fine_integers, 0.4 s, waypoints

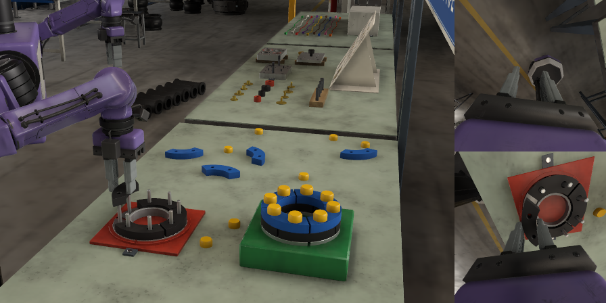R 282 -400 94, 0 0 -100, 85 -52 0, 29. L 350 421 182, 0 0 -100, 26 -97 0, 44. Base. Camera 198 -1514 595, 25 90 -36, 96 -27 0
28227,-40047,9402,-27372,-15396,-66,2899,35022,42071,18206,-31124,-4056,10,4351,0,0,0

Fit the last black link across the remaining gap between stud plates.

27976,-39972,8488,-27374,-15395,-66,0,35036,42082,18197,-31152,-4185,38,4351,-3,0,1
